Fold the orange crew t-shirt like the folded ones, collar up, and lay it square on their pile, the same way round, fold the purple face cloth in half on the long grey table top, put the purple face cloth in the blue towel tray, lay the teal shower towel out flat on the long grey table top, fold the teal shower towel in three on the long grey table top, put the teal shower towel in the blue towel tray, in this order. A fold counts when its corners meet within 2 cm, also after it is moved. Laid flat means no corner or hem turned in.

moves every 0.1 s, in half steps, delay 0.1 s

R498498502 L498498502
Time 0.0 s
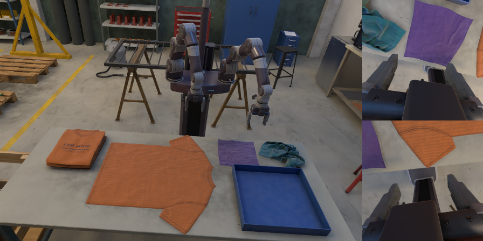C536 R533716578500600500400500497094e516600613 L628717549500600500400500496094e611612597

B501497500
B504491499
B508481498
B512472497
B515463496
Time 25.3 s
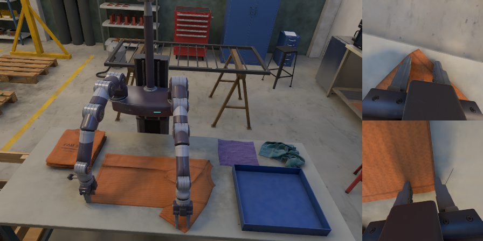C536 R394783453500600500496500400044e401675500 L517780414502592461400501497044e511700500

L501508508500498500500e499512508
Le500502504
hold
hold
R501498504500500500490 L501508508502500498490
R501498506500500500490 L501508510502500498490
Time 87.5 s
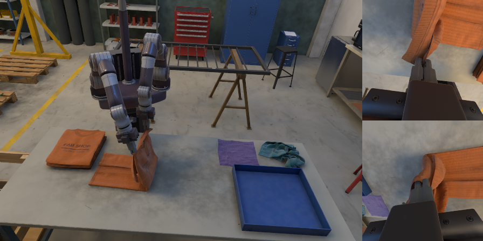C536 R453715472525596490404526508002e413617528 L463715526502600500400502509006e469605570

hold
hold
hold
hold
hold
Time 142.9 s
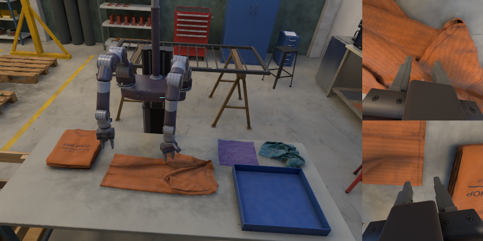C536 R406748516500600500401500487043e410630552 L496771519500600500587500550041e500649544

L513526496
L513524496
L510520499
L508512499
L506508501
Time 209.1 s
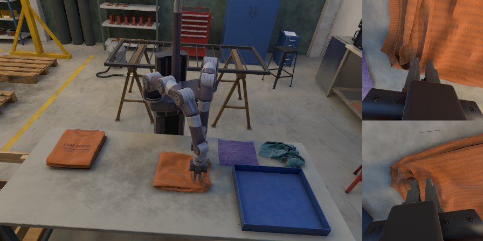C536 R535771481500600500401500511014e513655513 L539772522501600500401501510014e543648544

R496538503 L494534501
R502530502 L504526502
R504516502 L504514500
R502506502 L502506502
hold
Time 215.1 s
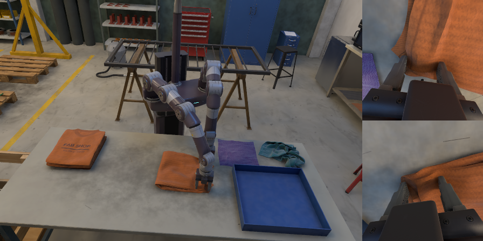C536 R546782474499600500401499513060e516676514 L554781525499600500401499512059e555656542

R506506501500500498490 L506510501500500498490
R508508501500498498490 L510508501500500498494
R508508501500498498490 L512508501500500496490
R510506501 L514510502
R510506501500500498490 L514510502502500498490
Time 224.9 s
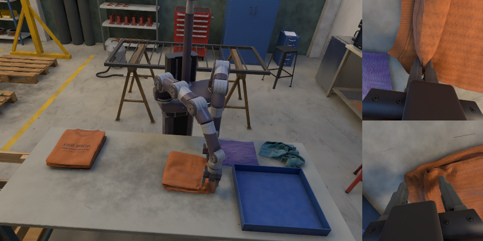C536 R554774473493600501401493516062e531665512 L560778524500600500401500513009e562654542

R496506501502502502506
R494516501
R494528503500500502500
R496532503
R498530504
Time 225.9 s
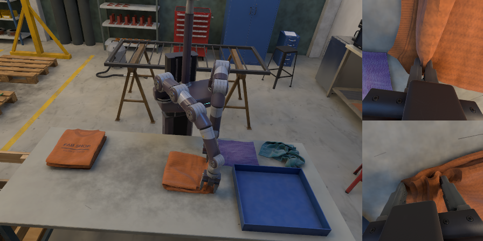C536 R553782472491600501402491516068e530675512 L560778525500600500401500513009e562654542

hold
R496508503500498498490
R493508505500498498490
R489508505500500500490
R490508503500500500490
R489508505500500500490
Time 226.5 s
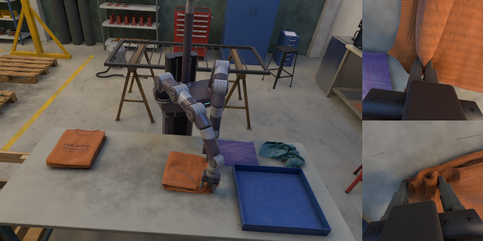C536 R551782473489599502402489516054e530675512 L560778525500600500401500513009e562654542

R489508505500500500490
R489508505500500500490
R489508505502500500490
R489508505502500502500
R489508505500500502490
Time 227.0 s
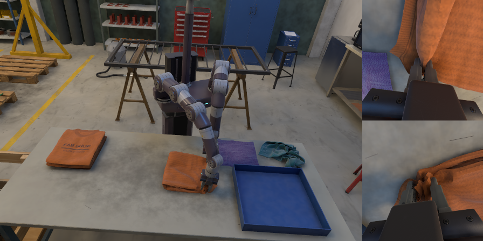C536 R549782473488599502402488516031e530674511 L560778525500600500401500513009e562654542

R487508504500500502500
R487508504502500502490
R487508504502500502490
R487510506500500502492
R487508506500500502493
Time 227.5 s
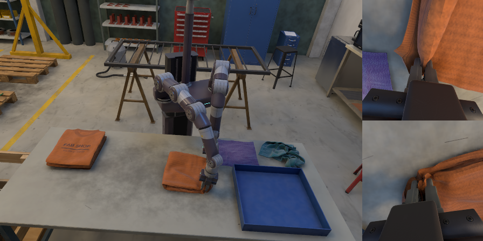C536 R547781473485599502402485516010e529673511 L560778525500600500401500513009e562654542

R489508507502500502495
R491510505502500502495
R493510505
R493508505500500500500
R493510505
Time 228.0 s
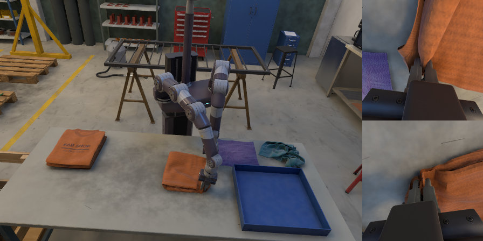C536 R546781473485599502402484516009e529673511 L560778525500600500401500513009e562654542

hold
hold
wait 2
R495506505500502498500 L498498502500502500500
R495500505499504494500 L498496502500504500500
R496488503497506490500 L498490502500510500500
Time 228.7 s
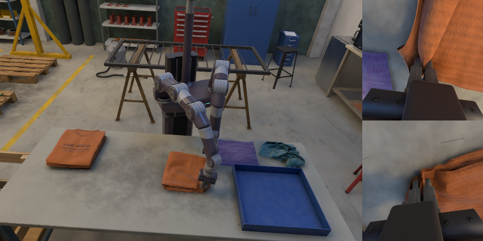C536 R546781473487599502402487517009e529671511 L560778525500600500401500514009e562653542

R496472503498510484500 L496482501500514500500
R498458502498510482500 L494474503500512500500
R498450504498508484500 L494466503500510500500
R496446503497508488500 L494460503500510498500
R492446503497506492500 L492458503500508496500
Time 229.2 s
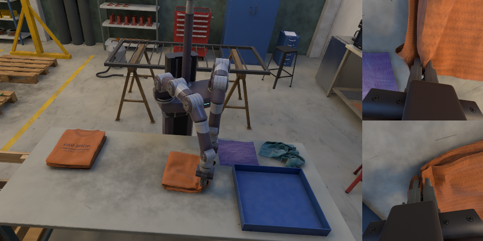C536 R545772474500600500403500524008e525659509 L558772525500600500403500524009e561648544

R490448503499504494500 L492454501500504496500
R486450502500504496500 L492452501499502496500
R486456502500502498500 L492454501499502496500
R488462503498500498500 L494460501499502496500
R492474503 L496472501
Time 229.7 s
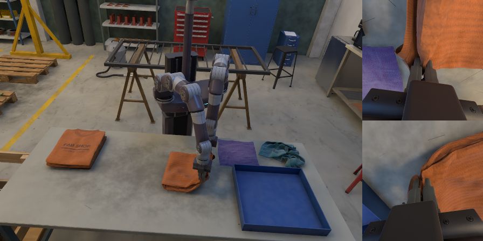C536 R542758474505600498404505527008e520643510 L556759524504600499404504528009e558636549

R494484503 L498484504500500498500
R498492502 L500492502
hold
R500498502500502500500 L500500502
hold
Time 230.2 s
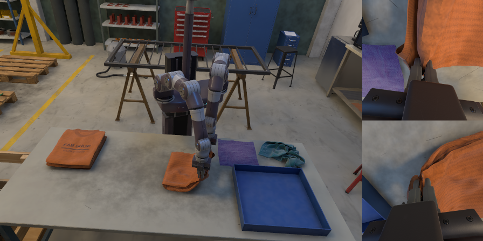C536 R541757474505600498404505527008e520641511 L556757524505600499404505527009e558634550

hold
hold
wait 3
R496492503 L496490501
R492482503500500498500 L492482503498502498500
R483466504499500496500 L485466504499502496500
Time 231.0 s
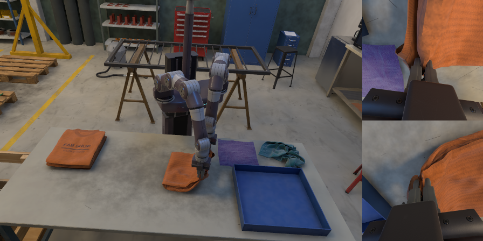C536 R540755474506600499404506528008e519640511 L555755524505600498404506528009e557633551

R477452505499502494500 L479452504499502494500
R473438505499504494500 L478440501499504494500
R471430505497506494500 L480432502499506492500
R475426503497506492500 L488428501499506492500
R480424502497508490500 L496426501497508492500
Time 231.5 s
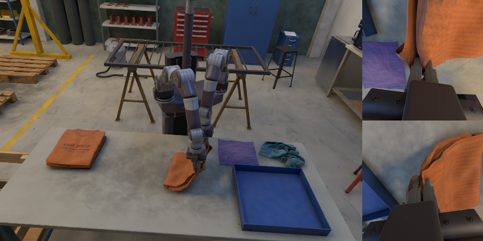C536 R533741475511599496406512531008e512628514 L550741524511599496406511531009e554624557

R486422502497510490500 L502424498497510490500
R488422503497512492500 L511422495497512488500
R490422503497514492500 L515424492495514489500
R492424501495516489500 L520426486495516489500
R496426500495520489500 L524430483495520489500
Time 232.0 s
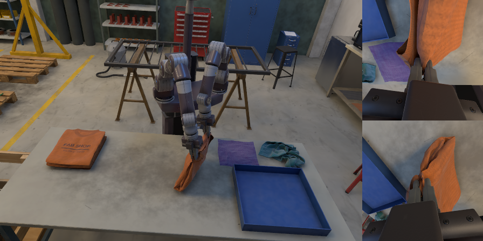C536 R529720475519598491411521540008e504613523 L552720523519598491411521540009e555611568

R500430500495522491500 L531432480495522489500
R506438499495522491500 L539438475495522489500
R512446497497524492500 L548446472495524491500
R519452496497524494500 L552454468495524493500
R521458494497524496500 L556458467495524493500
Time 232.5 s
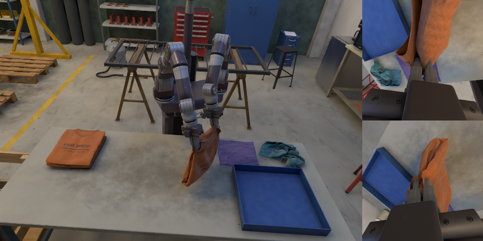C536 R531703473525595481425531558008e500602534 L563703515524595481424530558009e562602575

R523462495497526496500 L559464465495526493500
R525468495497526496500 L559468463495526493500
R527474493495524495500 L561474461495526495500
R529480493495526495500 L561480459495526495500
R531484492496526498500 L562486457495524495500
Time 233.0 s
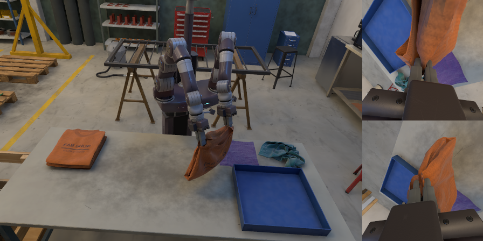C536 R538695471523593472442536573008e502599538 L580695504522594472442535573008e570600575

R533488492496526498500 L562488453494524497500
R537490492494526497500 L562492453494524497500
R537492492496524498500 L560492455494524497500
R535492494496520498500 L553492458496522498500
R531494496496518498500 L545494465496518498500
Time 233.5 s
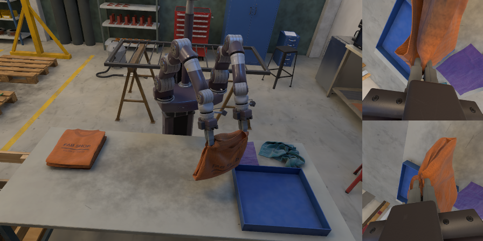C536 R547693468518592465458539582008e507600539 L595693492517592465458539582008e576602571

R523496497498514498500 L531496476496512498500
R512498499 L518498486498506498500
R504496500498504500500 L507498495
hold
hold
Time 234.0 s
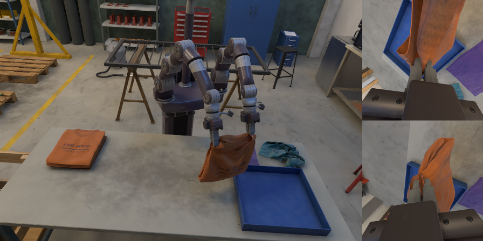C536 R552693467515591462466541585008e510602538 L601693487515592463465540585008e581604567

hold
hold
hold
hold
L498498502498502500500
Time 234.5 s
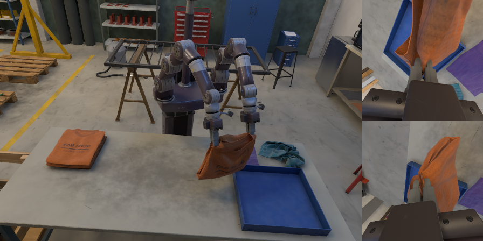C536 R552693467515591462466541584008e511602538 L601693487516592463465540585008e581604567

hold
hold
hold
hold
hold
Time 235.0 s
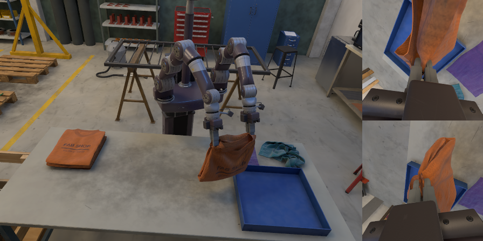C536 R552693467515591462466541584008e511602538 L601693487515591462466541584008e581604567

hold
hold
hold
hold
hold
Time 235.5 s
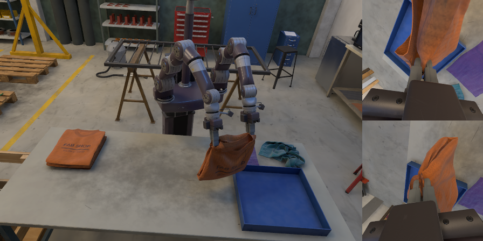C536 R552693467515591462466541584008e511602538 L601693487515591462466541584008e581604567

hold
hold
hold
hold
hold
hold
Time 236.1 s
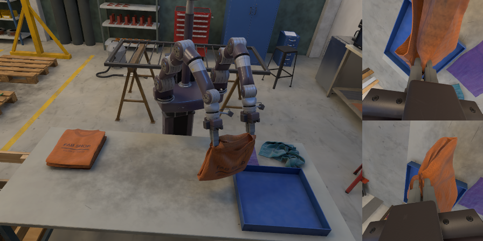C536 R552693467515591462466541584008e511602538 L601693487515591462466541584008e581604567

hold
B499498499
B497493497
B495487495
B492481493
B489475491
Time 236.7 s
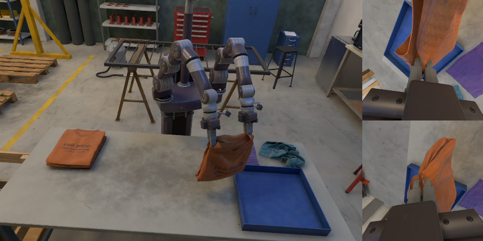C536 R547693467514591462466541585008e507602538 L596693486514591462466541585008e577604567

B487469489
B485464487
B483459485
B481455483
B479451482
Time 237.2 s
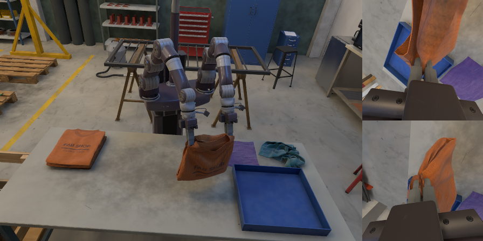C536 R519693467513591461470541586008e485602540 L569693484513591461471541586008e556604565

B477447480
R496498503 B476443479
B474440478
B473438477
B472436476
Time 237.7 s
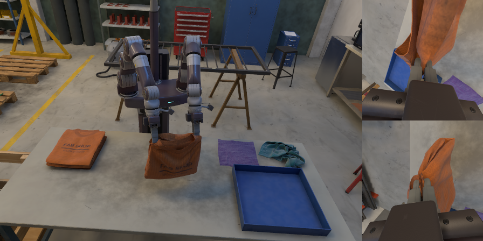C536 R470693469509591460478541589008e439602546 L521693482510591460478541589008e513604564

B472434475
B471433475
B471433475
B471433475
B471433475
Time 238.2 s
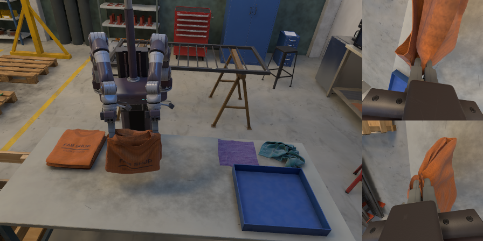C536 R422693476506591460486541590008e403602554 L474693484506591460486541590008e478604567

B471434476
B472437477
B473439477
B475441478
B476444479
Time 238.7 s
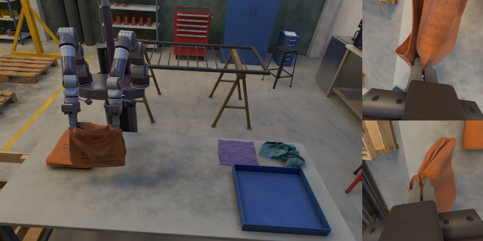C536 R368693489502591459495541591008e353602570 L421693492502591459495541591008e428604574

B478448481
B480452482
B481456484
B483461486
B486466487
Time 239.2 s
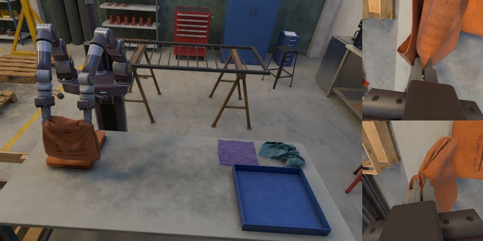C536 R333693501500591459501541591008e323602582 L386693500500591459501541591008e399604582

B488472489
B490477492
B493483494
B496488495
hold
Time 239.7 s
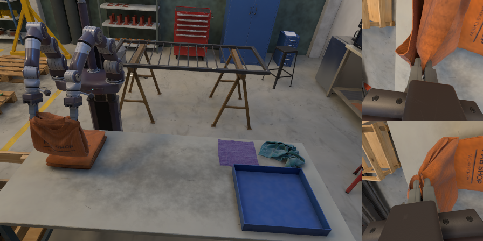C536 R318693507498591459503541591008e311602588 L371693505498591459503541591008e387604585

hold
hold
hold
hold
hold
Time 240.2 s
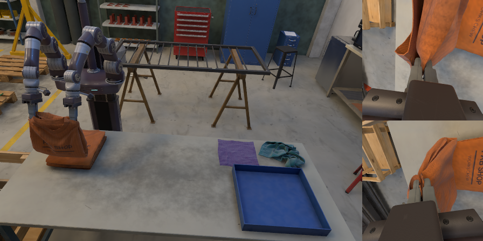C536 R318693506498591459503541591008e309602588 L371693504498591459504541591008e385604586

hold
hold
hold
hold
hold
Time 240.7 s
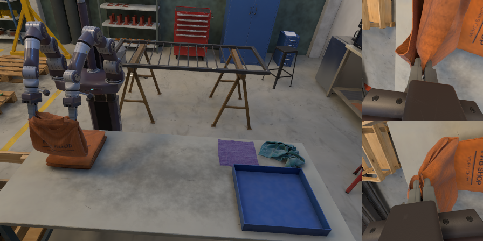C536 R318693507498591459504541591008e309602588 L370693504498591459504541591008e385604586

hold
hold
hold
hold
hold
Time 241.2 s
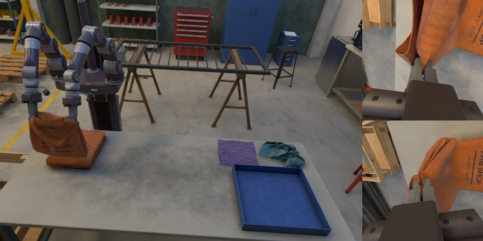C536 R318693507498591459504541591008e309602588 L370693505498591459504541591008e385604586

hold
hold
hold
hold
R500500496498500500500 L500500496
R499502490 L499502490498500500500
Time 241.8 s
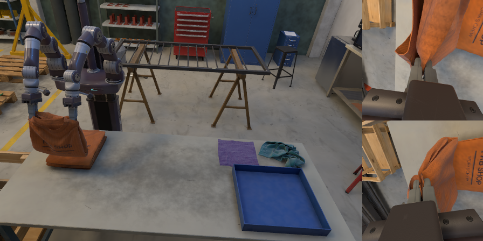C536 R318693507498591459504541591008e309602588 L370693505498591459504541591008e385604586

R499508478496500500500 L499508478494500499500
R500514468492500499500 L498516469492500499500
R498528468 L498528468
R497538471496502501500 L499538474496502500500
R498548482 L500546484
